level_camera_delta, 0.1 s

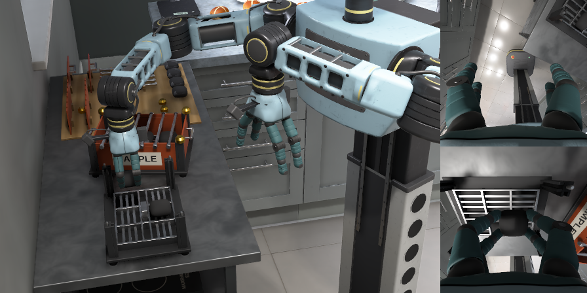R -245 837 1274, 1 100 1, -18 0 98, 36, tips 19 -26 130, 19 26 131, -19 26 131, -19 -26 131. L 68 664 1085, 0 100 0, -58 0 81, 112, tips 19 66 131, 19 -66 131, -19 -66 131, -19 66 131. Base. Camera 960, -2 51 86, 100 4 0

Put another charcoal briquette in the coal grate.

R493525461500500501486t500513497i500477492m500477492r500522492 L500500500500500500500 B500500500
